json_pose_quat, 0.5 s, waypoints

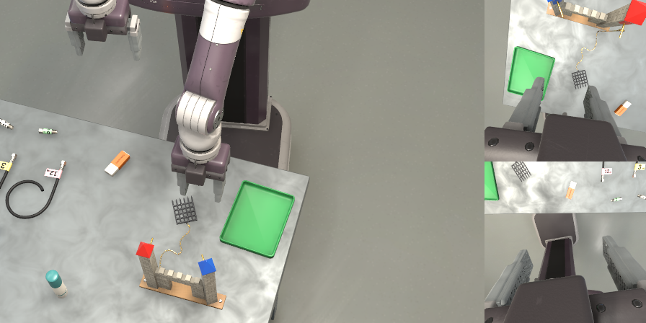R 336 -139 1182, 0 0 -100, 0 -100 0, 94. L 532 49 1039, 13 -2 -99, -11 -99 0, 54. Camera 1197 205 2358, -48 -6 -87, -11 99 -1
{"right": {"position": [0.336, -0.139, 1.182], "rotation": [0.001, 1.000, 0.000, -0.001], "gripper": 0.094}, "left": {"position": [0.532, 0.049, 1.039], "rotation": [0.005, 0.996, -0.056, 0.064], "gripper": 0.054}}

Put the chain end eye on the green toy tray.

{"right": {"position": [0.337, -0.140, 1.182]}, "left": {"position": [0.579, -0.034, 0.998], "rotation": [0.011, 0.991, -0.086, 0.105], "gripper": 0.044}}
